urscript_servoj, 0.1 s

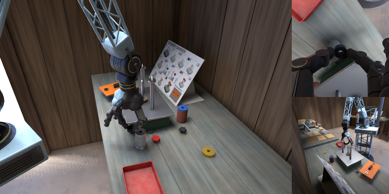R joints 32 23 17 134 -16 24 -106, 492 -132 129, 0 0 -100, -25 97 0, 22, tips 0 -24 175, 30 98 175, 0 22 178, -30 94 177. Torso joints 468. Camera 56 -635 663, 62 59 -52, 68 -73 -1
servoj([0.5573, 0.4088, 0.2913, 2.3461, -0.2818, 0.4138, -1.8538])
rq_move(218)
set_thumb([0.000, -0.024, 0.175])
set_index([0.030, 0.098, 0.175])
set_middle([0.000, 0.022, 0.178])
set_ring([-0.030, 0.094, 0.177])
set_torso([0.468])

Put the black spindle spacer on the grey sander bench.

servoj([0.5381, 0.4922, 0.2183, 2.3865, -0.3583, 0.2873, -1.8331])
rq_move(242)
set_thumb([0.000, -0.013, 0.171])
set_index([0.030, 0.098, 0.176])
set_middle([0.000, 0.006, 0.172])
